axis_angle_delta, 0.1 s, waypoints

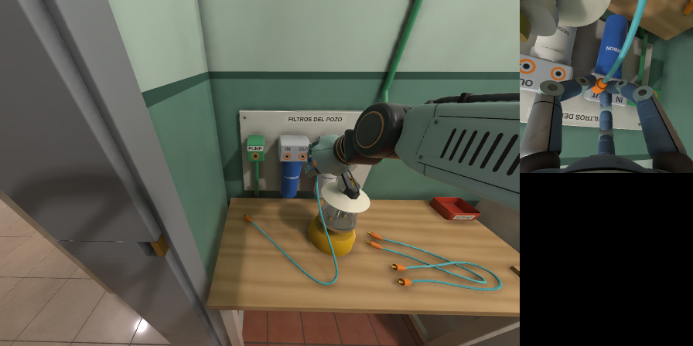R 532 80 269, 74 17 -65, -3 98 21, 11, tips 0 -24 146, 5 5 145, -9 4 146. Base. Camera 111 213 523, 82 3 -57, 4 -100 0

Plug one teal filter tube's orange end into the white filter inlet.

position: 0.2 -0.4 0.2; rotation: -0.57 0.81 -0.10 0.2; gripper: 0.0; thumb: 0.0 0.7 -0.3; index: -0.2 -0.5 -0.2; middle: 0.2 -0.3 -0.2
base: 0.0 0.0 0.0
